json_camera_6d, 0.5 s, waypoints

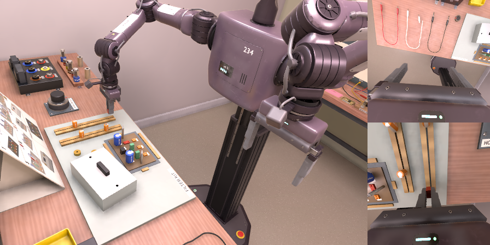R -329 -56 1218, -14 80 59, -58 -55 61, 11. L 179 76 552, -14 79 59, -65 -52 55, 110. Base. Camera 789, 14 -80 -59
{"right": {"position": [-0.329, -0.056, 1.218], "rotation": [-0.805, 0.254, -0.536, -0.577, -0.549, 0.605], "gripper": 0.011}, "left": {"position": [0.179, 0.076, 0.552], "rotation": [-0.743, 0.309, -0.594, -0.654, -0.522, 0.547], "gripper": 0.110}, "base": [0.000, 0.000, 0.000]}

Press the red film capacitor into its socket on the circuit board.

{"right": {"position": [-0.271, -0.047, 1.128], "rotation": [-0.806, 0.256, -0.534, -0.576, -0.550, 0.605], "gripper": 0.000}, "left": {"position": [0.179, 0.077, 0.552], "rotation": [-0.743, 0.309, -0.594, -0.654, -0.522, 0.547], "gripper": 0.110}, "base": [0.000, 0.000, 0.000]}
